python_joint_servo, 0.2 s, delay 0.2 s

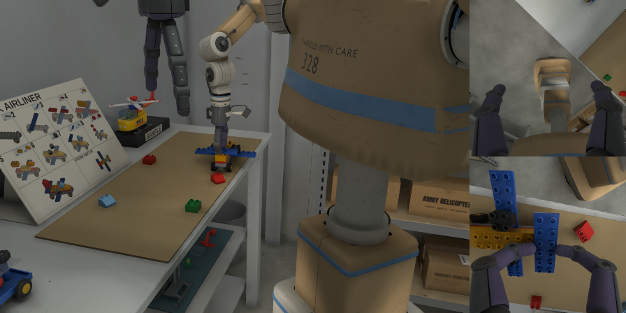R joints 78 111 -116 129 -57 -21 46, 92 -506 870, -1 -3 -100, 57 82 -3, 25, tips 0 -24 130, 0 18 130. L joints 142 -13 -133 71 -51 65 -93, 407 45 1195, 0 0 -100, 0 -100 0, 126, tips 0 75 146, 0 -74 147. Torso joints 569. Base. Camera 564 601 1326, -39 -84 -36, -91 42 0
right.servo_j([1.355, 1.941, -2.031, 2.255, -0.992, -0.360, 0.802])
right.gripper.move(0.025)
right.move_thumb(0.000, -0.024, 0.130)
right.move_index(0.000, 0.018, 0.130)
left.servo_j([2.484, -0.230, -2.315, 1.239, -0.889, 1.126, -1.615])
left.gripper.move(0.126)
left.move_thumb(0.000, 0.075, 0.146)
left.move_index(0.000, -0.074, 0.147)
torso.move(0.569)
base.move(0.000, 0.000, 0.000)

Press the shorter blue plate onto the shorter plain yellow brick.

right.servo_j([1.353, 1.929, -2.053, 2.238, -0.966, -0.365, 0.791])
right.gripper.move(0.010)
right.move_thumb(0.000, -0.016, 0.125)
right.move_index(0.000, 0.008, 0.126)
left.servo_j([2.484, -0.232, -2.317, 1.235, -0.888, 1.129, -1.615])
